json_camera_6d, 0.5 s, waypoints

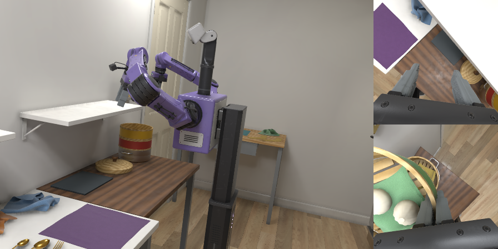R -194 -209 2200, -22 92 31, 86 3 52, 9. L -292 -102 1523, -41 89 20, -29 -34 90, 64. Base. Camera 1457, 11 -98 -18
{"right": {"position": [-0.194, -0.209, 2.200], "rotation": [-0.468, -0.380, 0.798, 0.856, 0.028, 0.516], "gripper": 0.009}, "left": {"position": [-0.292, -0.102, 1.523], "rotation": [-0.868, -0.307, -0.391, -0.286, -0.336, 0.897], "gripper": 0.064}, "base": [0.000, 0.000, 0.000]}

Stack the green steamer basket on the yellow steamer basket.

{"right": {"position": [-0.211, -0.079, 2.236], "rotation": [-0.330, -0.373, 0.867, 0.923, 0.067, 0.380], "gripper": 0.000}, "left": {"position": [-0.292, -0.102, 1.523], "rotation": [-0.868, -0.307, -0.391, -0.286, -0.335, 0.897], "gripper": 0.064}, "base": [0.000, 0.000, 0.000]}
